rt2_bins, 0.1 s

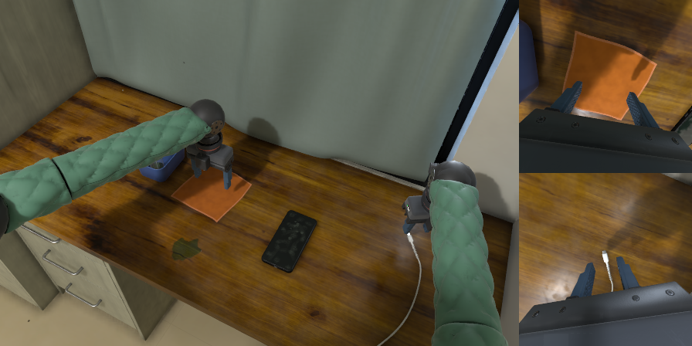R 1021 -268 793, 15 9 -98, 53 -85 0, 40. L 937 256 783, 0 0 -100, 1 -100 0, 81. Camera 311 -197 1638, 60 30 -74, 46 -89 1

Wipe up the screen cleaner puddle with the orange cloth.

0 128 128 128 128 128 128 162 129 128 123 128 128 128 67
